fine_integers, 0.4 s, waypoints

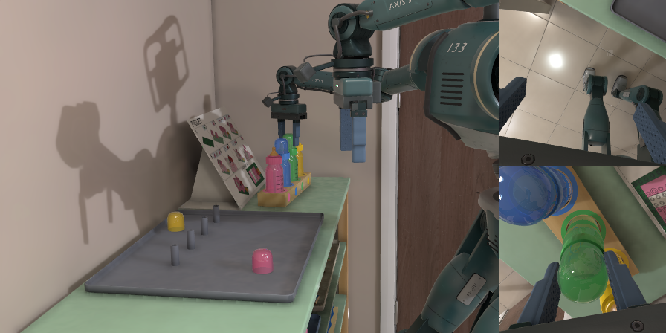R 403 -677 166, 0 0 -100, 75 -67 0, 43. L 367 273 292, 0 0 -100, 0 -100 0, 110. Base. Camera 550 1333 468, -1 -98 -19, -100 2 -3
40323,-67681,16632,-28677,-12822,-85,4317,36652,27340,29249,-31415,-21,-13,11000,0,0,0

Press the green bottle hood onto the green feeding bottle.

40223,-67689,15332,-28676,-12819,-76,3317,36653,27334,29239,-31414,-20,-10,11000,11,20,2
